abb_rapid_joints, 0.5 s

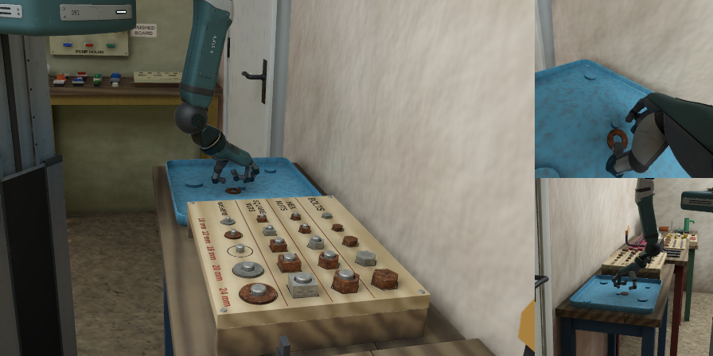R joints -54 87 106 -53 28, 292 368 24, -16 26 -95, 85 52 0, 26, tips 16 19 107, 17 75 107, 7 43 74. Torso joints 906. Base. Camera 817 -826 486, -32 89 -32, 93 36 5
MoveAbsJ [-53.9,86.8,106.0,-53.4,28.5], vmax, fine, tool0;
g_MoveTo 25.9;
Set_thumb [16.3,18.5,107.0];
Set_index [16.5,75.5,107.3];
Set_middle [6.5,43.2,73.5];
Set_torso [905.9];
Set_base [0.0,0.0,0.0];

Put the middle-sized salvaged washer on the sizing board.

MoveAbsJ [-53.9,89.6,103.1,-53.3,28.4], vmax, fine, tool0;
g_MoveTo 28.5;
Set_thumb [16.3,16.0,106.6];
Set_index [16.2,77.6,107.2];
Set_middle [6.5,43.2,74.5];
Set_base [0.2,0.0,0.0];
